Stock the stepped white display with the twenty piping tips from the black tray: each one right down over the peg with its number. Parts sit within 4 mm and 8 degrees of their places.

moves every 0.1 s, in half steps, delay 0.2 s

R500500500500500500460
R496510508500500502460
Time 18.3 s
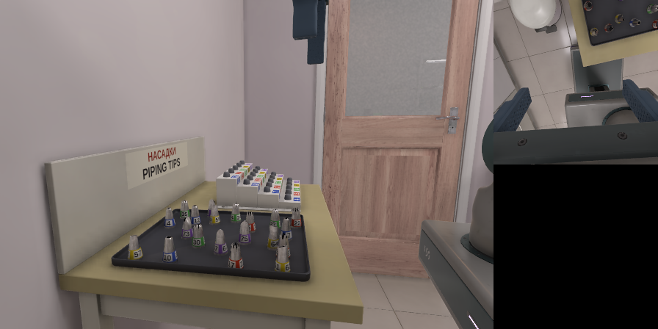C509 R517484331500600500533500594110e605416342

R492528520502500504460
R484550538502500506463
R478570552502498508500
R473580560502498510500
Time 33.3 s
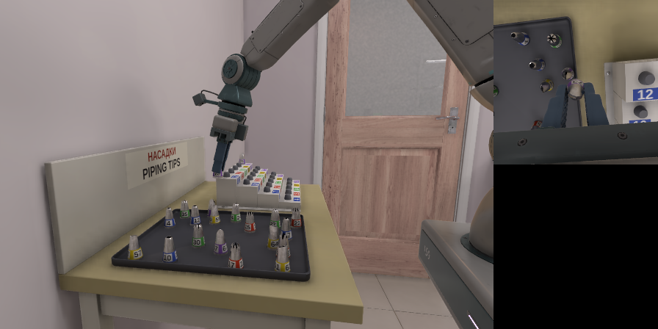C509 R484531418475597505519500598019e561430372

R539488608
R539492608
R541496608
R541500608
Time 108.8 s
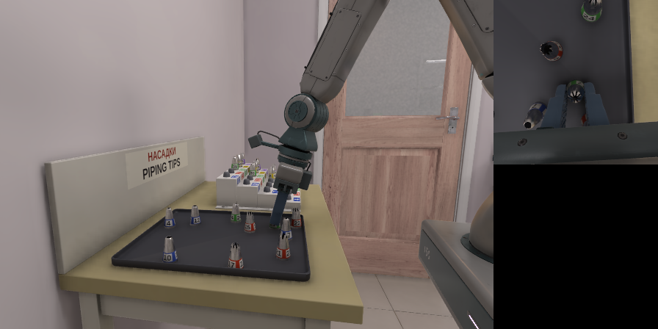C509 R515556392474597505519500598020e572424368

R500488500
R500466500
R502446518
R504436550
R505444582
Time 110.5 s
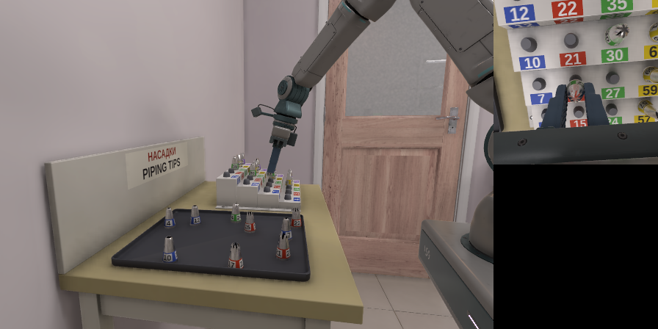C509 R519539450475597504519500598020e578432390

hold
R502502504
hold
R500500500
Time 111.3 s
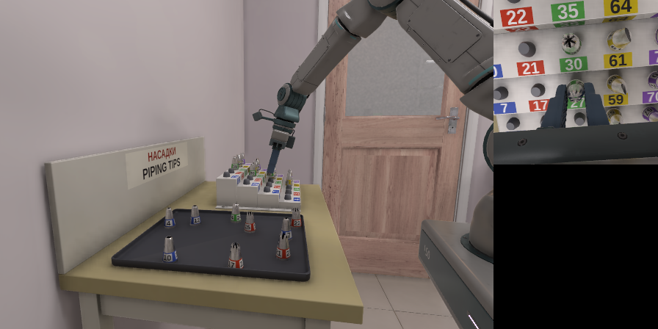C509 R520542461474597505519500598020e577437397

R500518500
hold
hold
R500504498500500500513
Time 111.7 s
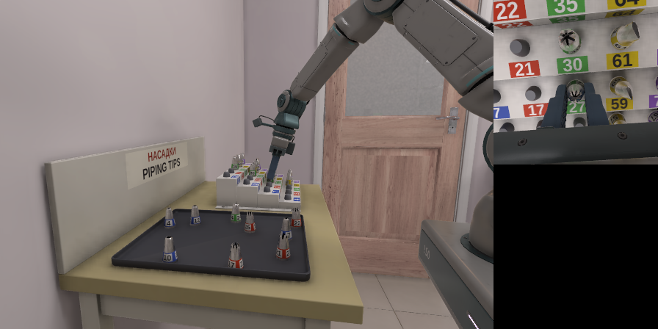C509 R520546461474596505519500598020e576439399

hold
hold
hold
R500494500
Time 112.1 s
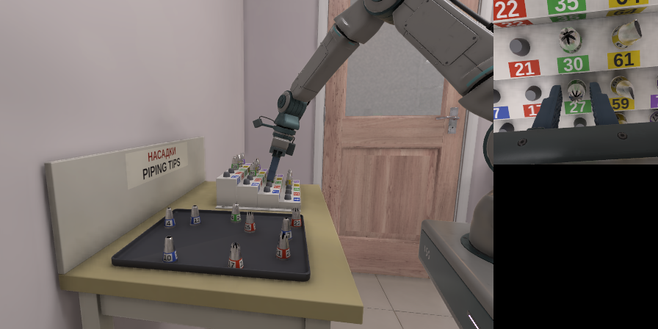C509 R520547461474596505519500598033e576439399

R500476502
R500452498
R494432482
R484426462
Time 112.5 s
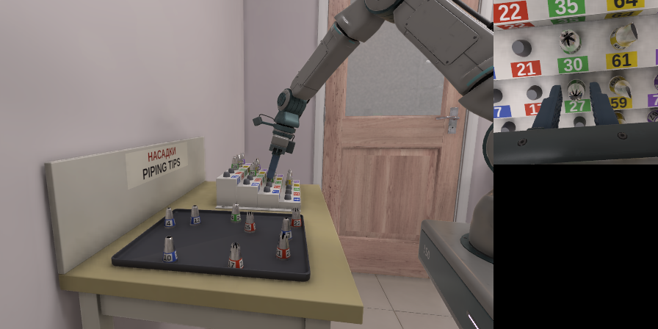C509 R520544461474596505519500598033e577439399

R471448434
R461478412500500498500
R455502402
R455510400
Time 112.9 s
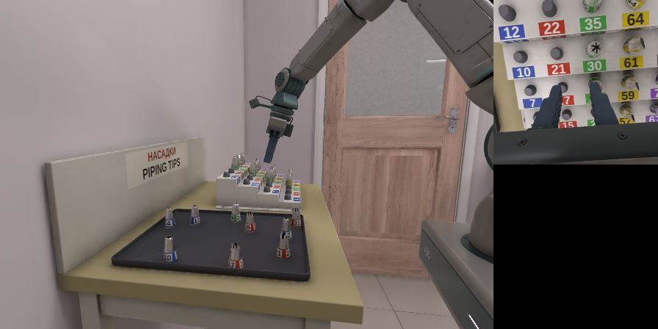C509 R516532452474596505519500598033e578432390

R457518402
R457522402
R457528404
R457530404
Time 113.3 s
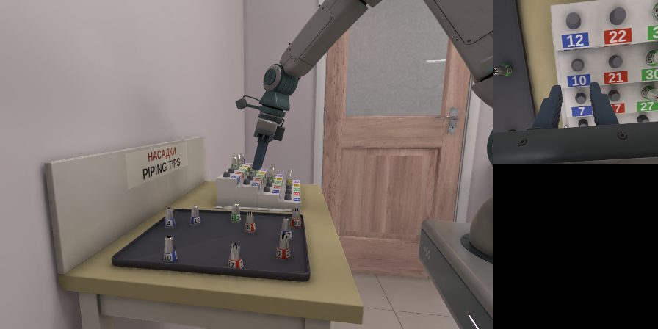C509 R507534432475597505519500598033e575428380

R459534406
R461536410
R467534428
R476526448
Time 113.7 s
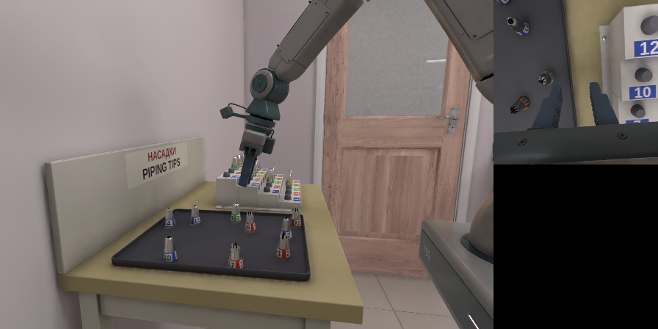C509 R498541412474597505519500598033e570427373

R488514472
hold
hold
hold
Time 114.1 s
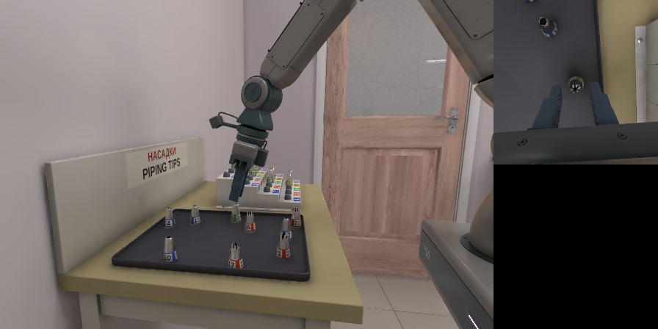C509 R494545403474597505519500598033e565428370

hold
R500526500
R500552500
R500556500
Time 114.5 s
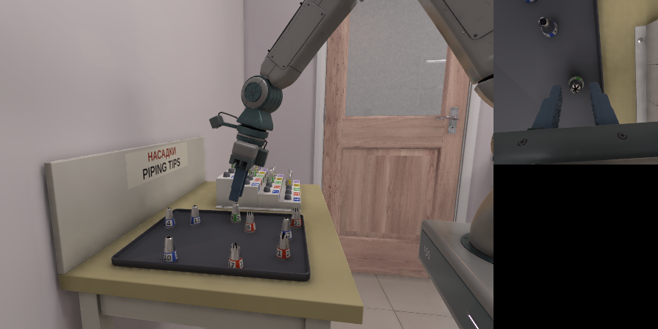C509 R494545403474596505519500598033e565428370

R498538500
R500518498
hold
hold
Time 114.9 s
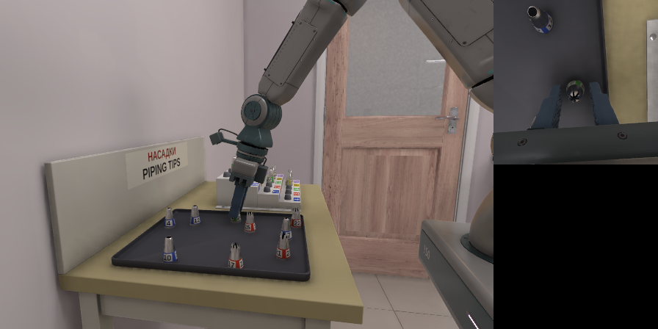C509 R494555403474597505519500598033e561432374

hold
R500500500500500500483
hold
hold
hold
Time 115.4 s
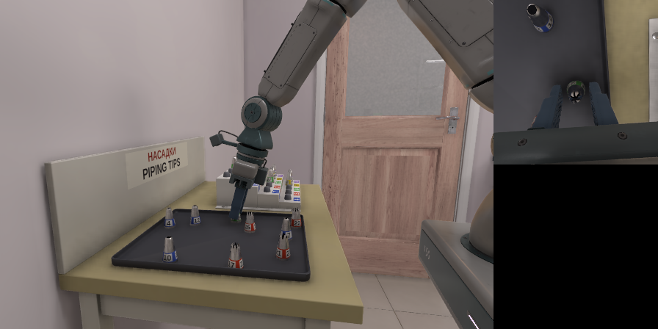C509 R494556403474597505519500598020e560432374

hold
hold
R500488500
R500466500
R510442514
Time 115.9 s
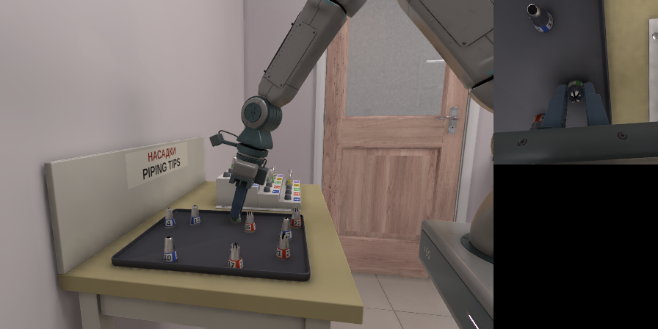C509 R494555403474597505519500598019e560432374

R528430538
R545434564
R555448578
R561466587
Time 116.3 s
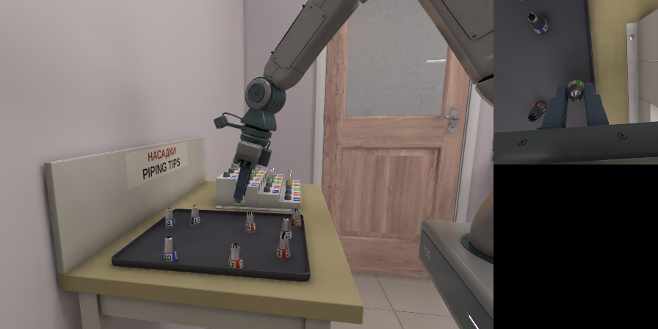C509 R496546406474597505519500598019e567428372

R563478589
R565486593
R565494593
R565504593
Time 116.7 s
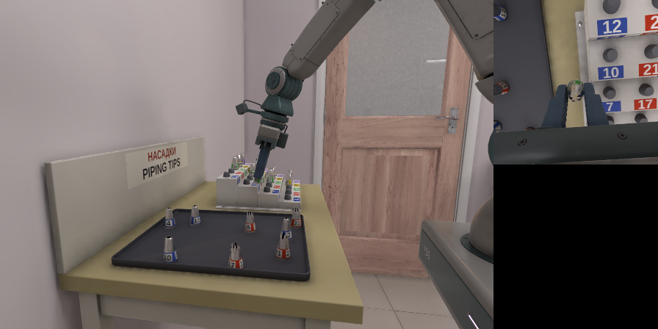C509 R510537425474597505519500598019e576426375

R563512593
R563522589
R561532587
R553538574
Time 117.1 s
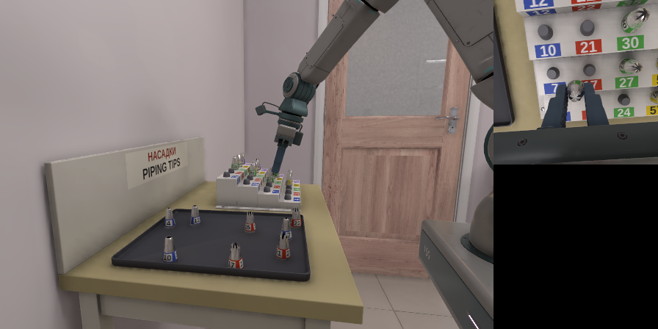C509 R523538444475597505519500598019e581428384

R542536558
R526526534
R510512514
hold
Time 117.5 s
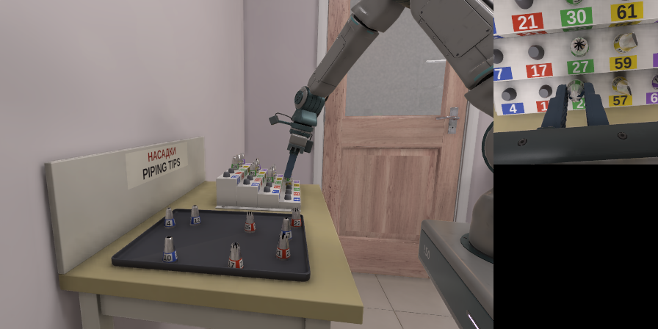C509 R533545458475597505519500598019e584433395

hold
hold
R502512500
R502524500
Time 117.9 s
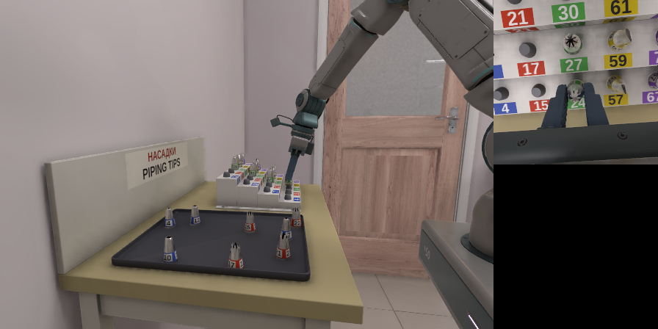C509 R534546458475597505519500598019e584434396

R500528500
R500522500
R500512498
hold
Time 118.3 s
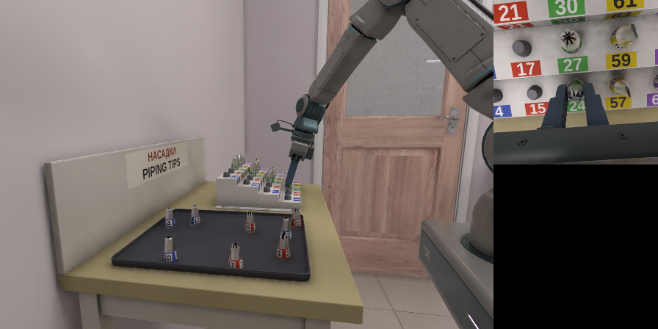C509 R534550459475597505519500598019e583436398

hold
R500504498500500500514
hold
hold
hold
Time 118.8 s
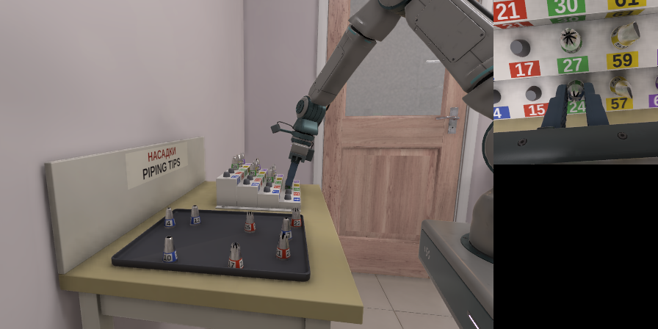C509 R534551459475597505519500598019e583436399

R500486500
R500464500
R498440490
R496422468
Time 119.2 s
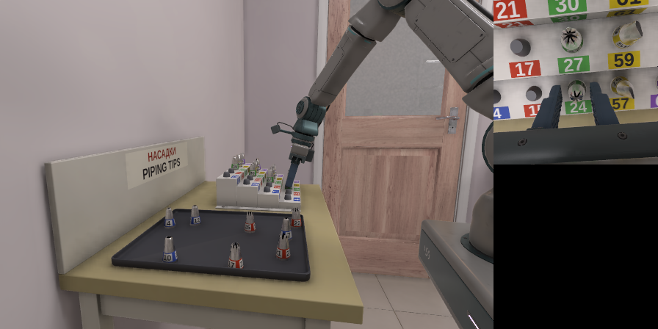C509 R534551458475597505519500598033e583436398

R495428438
R491448412
R489476398
R487494392
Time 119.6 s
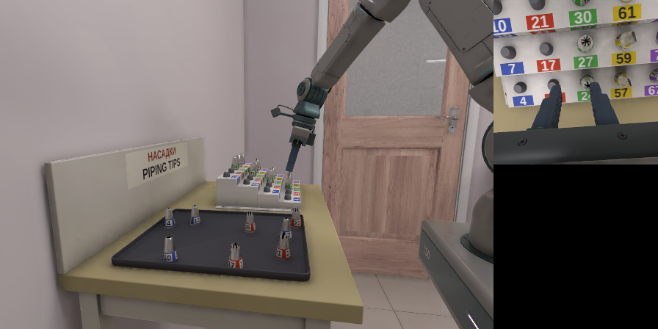C509 R533537452474597505519500598033e586429388

R489506390
R489512390
R489518392
R489524394
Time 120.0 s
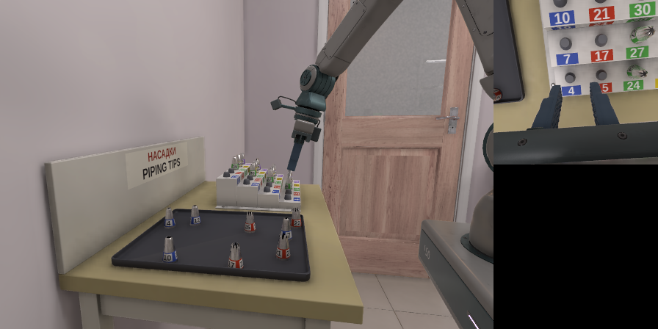C509 R531535431474596506519499598033e588422374

R489530394
R489534396
R491534408
R495530430
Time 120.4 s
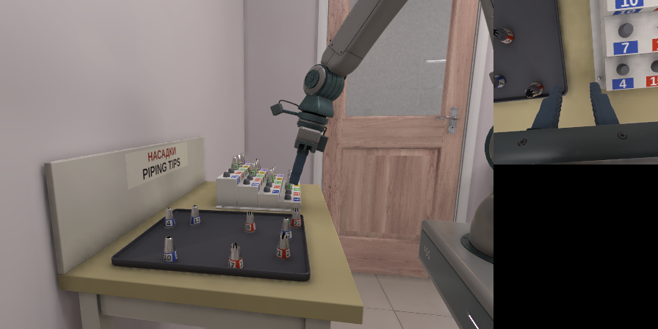C509 R529539409474596505519500598033e588419364

R496520456
hold
R500502496
hold
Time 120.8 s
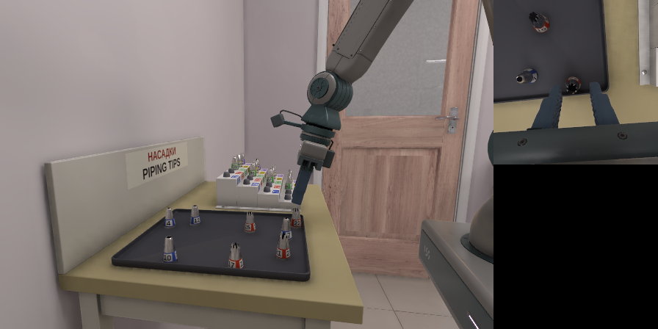C509 R527545394474596505519500598033e587419360

R500500500
R500514500
R500540500
R500554500
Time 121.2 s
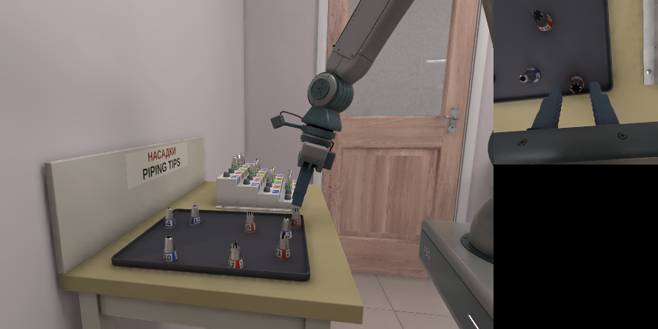C509 R527546393474596505519500598033e587419360

R500546500
R500528500
R500512500500500500500
hold
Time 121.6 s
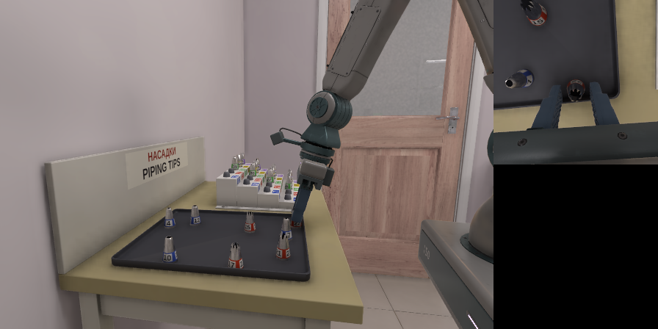C509 R527555393474596505519500598033e581422368

hold
hold
R500500500500500500483
hold
hold
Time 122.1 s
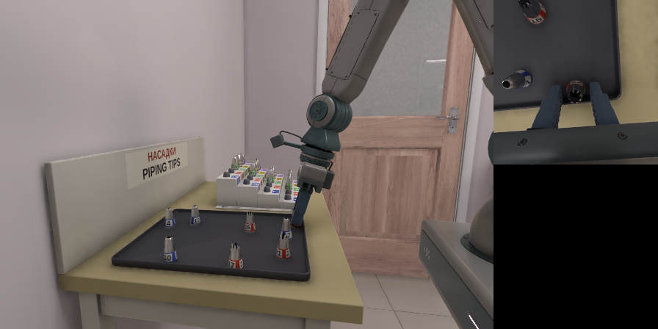C509 R527556393474597505519500598033e580422369

hold
hold
hold
R500486500
R500464500
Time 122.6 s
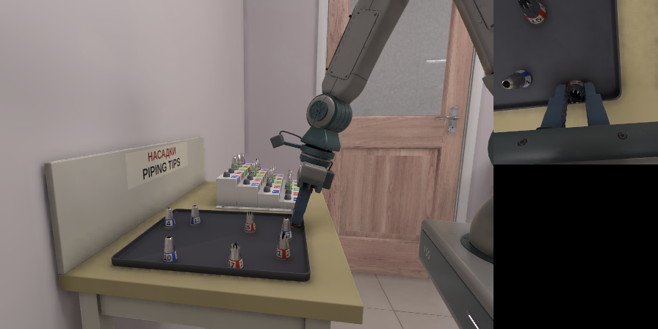C509 R527556393474597505519500598020e580422369

R490442516
R474432544
R455434570
R447444584
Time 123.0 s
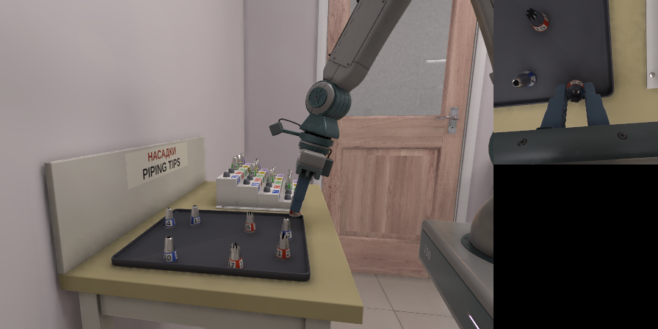C509 R526547395474596505519500598020e584420364

R443454590
R443460592
R441466594
R441470594
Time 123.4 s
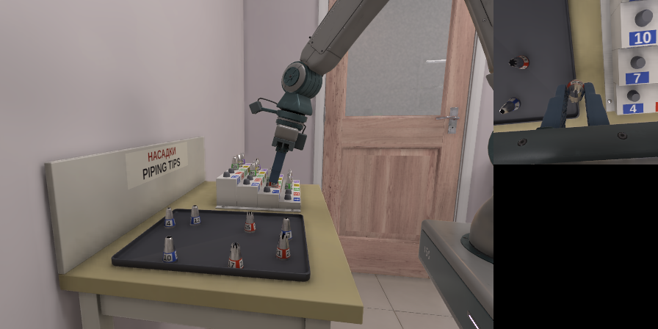C509 R515536412475597505519500598020e583421367

R439474593
R439478595
R439484597
R439494597
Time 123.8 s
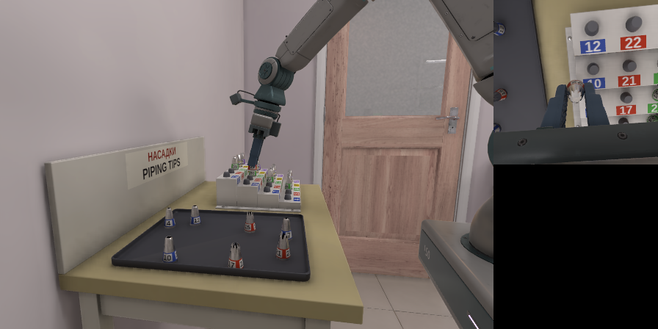C509 R503530431475597505519500598020e575427377

R447506586
R459518564
R476518538
R490510516
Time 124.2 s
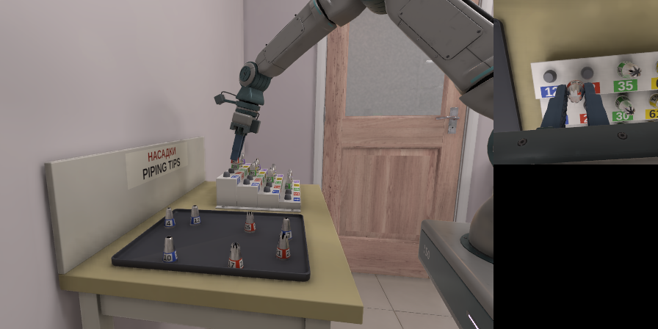C509 R492530450475597505519500598020e566437390

hold
hold
hold
hold
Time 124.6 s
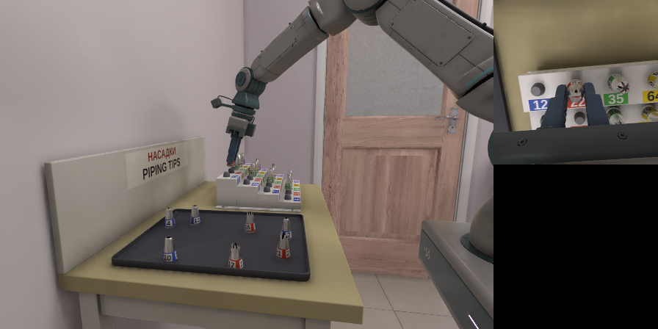C509 R490532453475597505519500598020e563441393

R500514500
R500526500
R500530500
R500522500
R500512500
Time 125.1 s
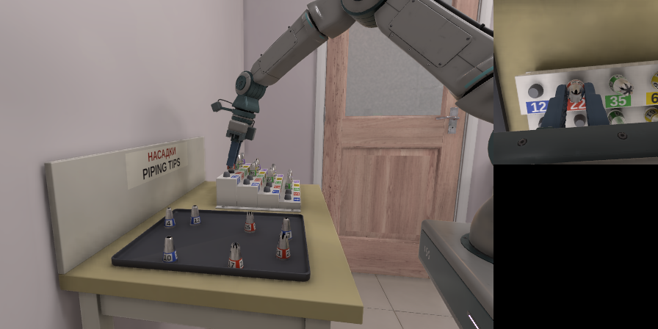C509 R490535453475597505519500598020e562442394

R500506500
hold
hold
R500500500
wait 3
R500500500500500500513
hold
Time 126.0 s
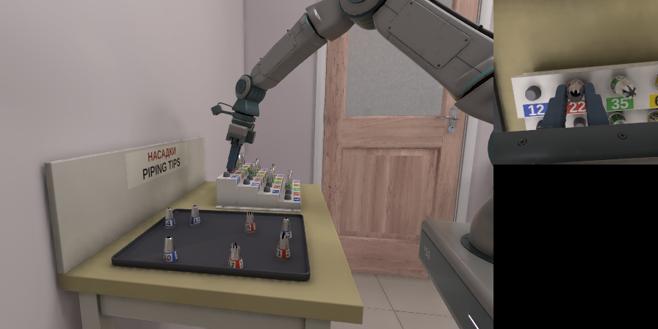C509 R490537453475597505519500598020e562443395

hold
hold
R500492500
R500472500
R502450492
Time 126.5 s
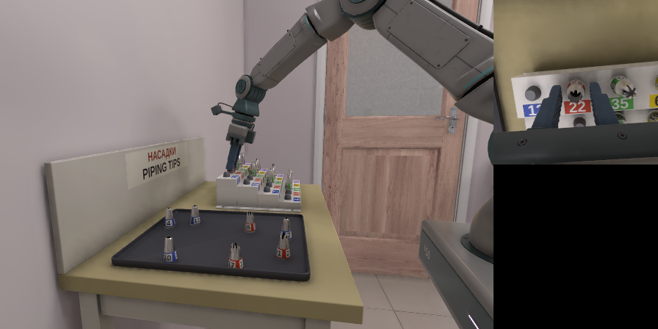C509 R490537453475597505519500598033e562443395

R508430472
R514428444
R523448418498500498500
R527478400498500496500
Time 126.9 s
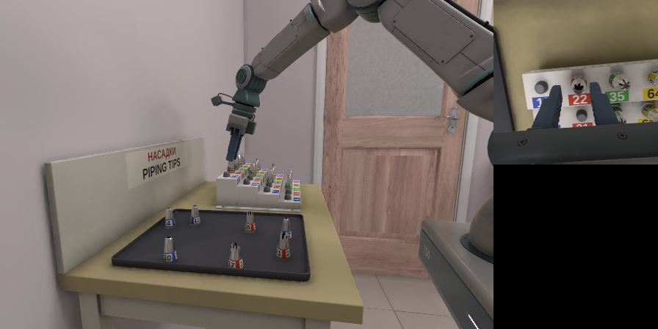C509 R490528451475597505519500598033e564439391

R529498394
R529508394500500496500
R531516394
R529522396498500496500
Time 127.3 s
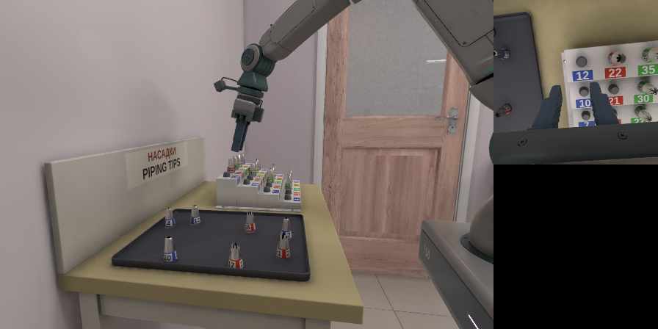C509 R495522432476597505519500598033e571429378

R529524398
R529526398498498496500
R529530396
R529532398500500496500
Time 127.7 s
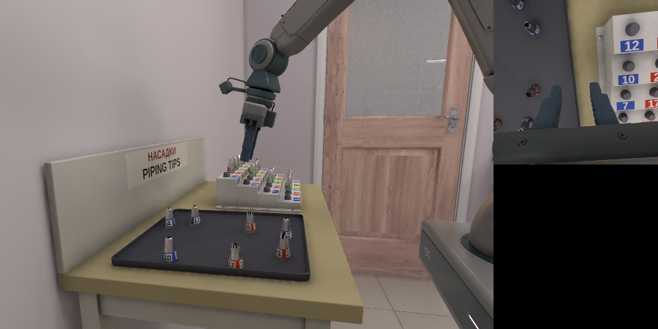C509 R501526411478597504520500598033e577423367

R529534400
R529536400498500496500
R529538400498500496500
R527538400
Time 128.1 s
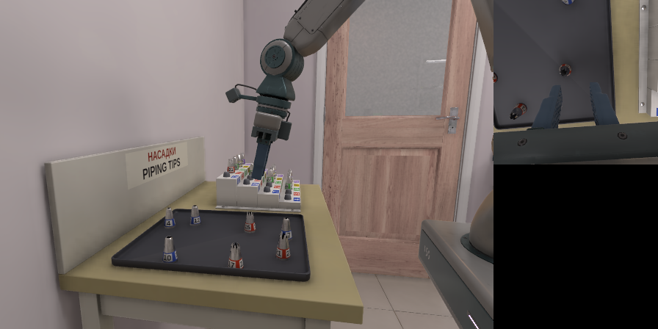C509 R507532390480598505519499598033e581419358

R527540402500500498500
R527540410498500496500
R521536430
R514526454
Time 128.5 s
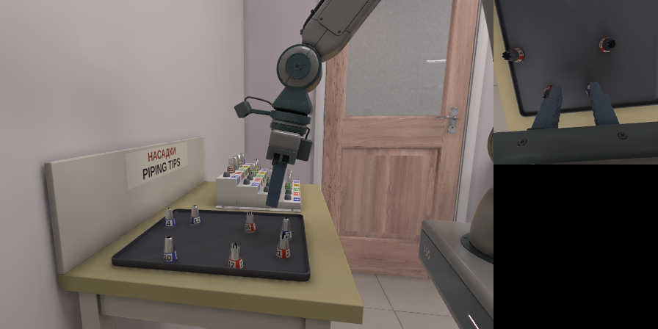C509 R512540370481598504519500598033e582418352

R506514478
hold
hold
hold
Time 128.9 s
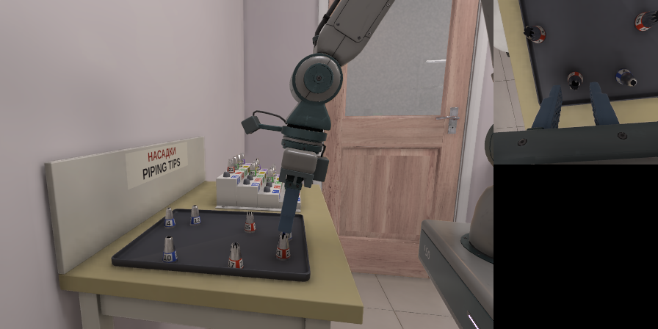C509 R516546359483598503519500598033e580419350

R498526500
R494550502
R494556502
R498538502
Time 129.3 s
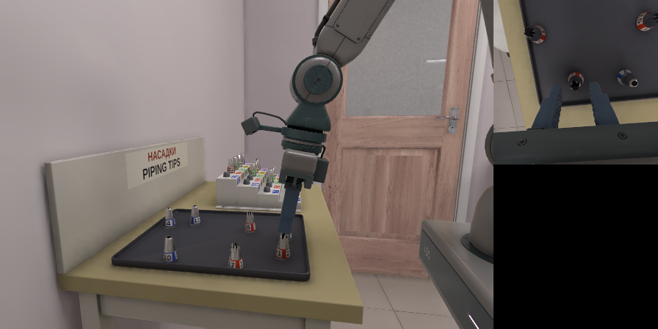C509 R515547359482598503519500598033e578419351

R502518500
R502506500
hold
hold
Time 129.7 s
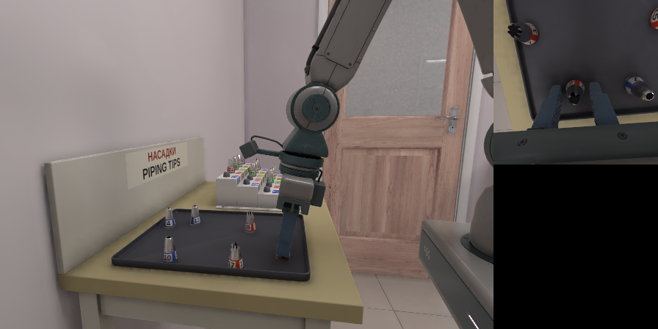C509 R515556359483598503519500598033e570422353

R500500500500500500483
hold
hold
hold
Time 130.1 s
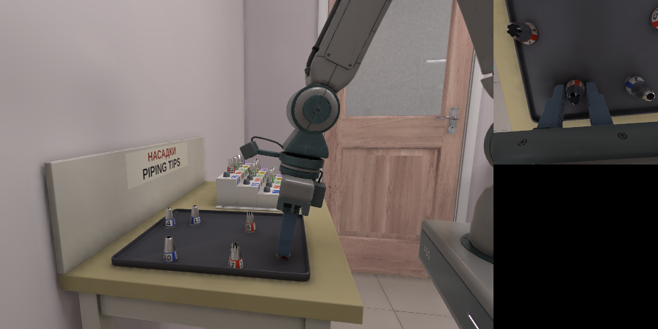C509 R515556359483598503519500598020e570422353

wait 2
R498496500
R500476500
R500454506
R498440534
R491440566
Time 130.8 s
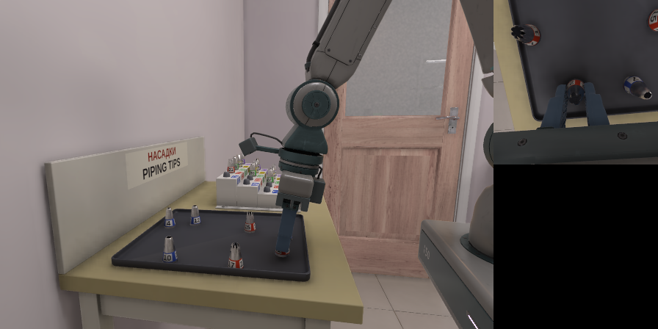C509 R515553359483598503519500598020e571422353

R487450592
R487462600
R487472604
R485478608
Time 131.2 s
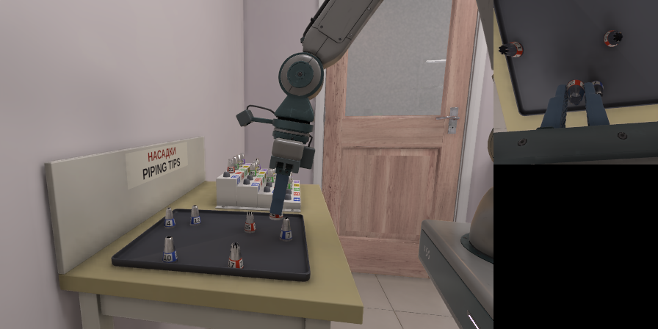C509 R513542373483598503519501598020e580419354

R485482608
R487484608
R487486608
R487488610
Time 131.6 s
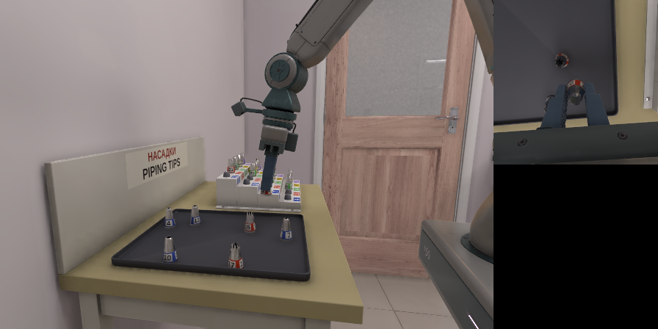C509 R510537395483599503519501598020e579421361

R487490610
R485492608
R485494608
R485498608
